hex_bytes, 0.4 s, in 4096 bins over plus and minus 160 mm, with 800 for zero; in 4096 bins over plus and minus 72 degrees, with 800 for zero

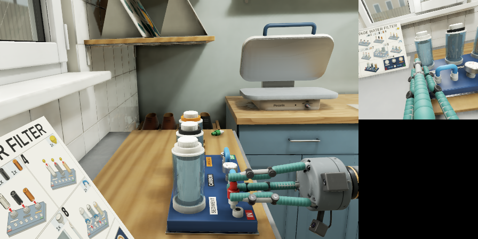R 102 268 521, -100 2 0, -1 -51 86, 26. Base. Camera 1207, -1 24 97, 100 3 0

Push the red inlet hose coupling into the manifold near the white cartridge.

8007FE7CB800800800E2B800800800
